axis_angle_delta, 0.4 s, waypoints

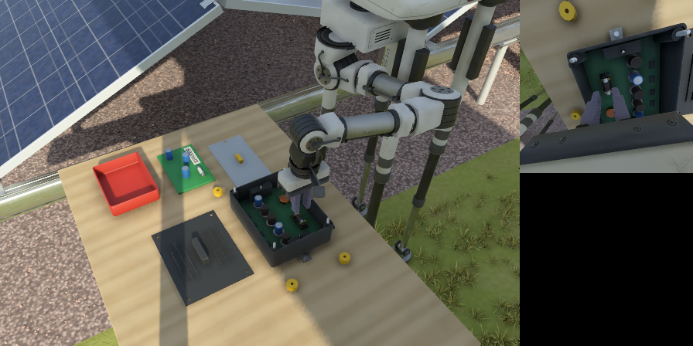R 577 319 77, 0 0 -100, 100 -2 0, 21. Base. Camera 1036 902 914, -36 -61 -70, -86 51 0

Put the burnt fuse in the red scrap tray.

position: 0.1 -0.1 -4.0; rotation: -0.71 0.63 0.32 0.1
base: 0.0 0.0 0.0
